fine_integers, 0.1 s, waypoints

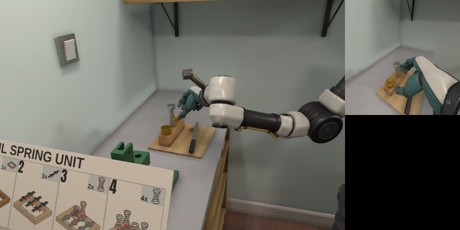R 529 -443 150, 52 -37 -77, -34 -92 21, 48, tips 15 16 124, 23 78 125, 6 78 125, -10 40 66, -21 39 60. Base. Camera 719 360 518, -18 -89 -42, -98 21 -4
52908,-44335,15017,26699,-3876,8565,4764,1508,1565,12419,2329,7838,12521,601,7821,12506,-970,4015,6609,-2088,3859,5979,0,0,0

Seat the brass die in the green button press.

53233,-44305,14078,25972,-6215,9081,4753,1519,1542,12420,2342,7782,12537,599,7764,12511,-975,4022,6628,-2065,3854,5995,-64,6,-2
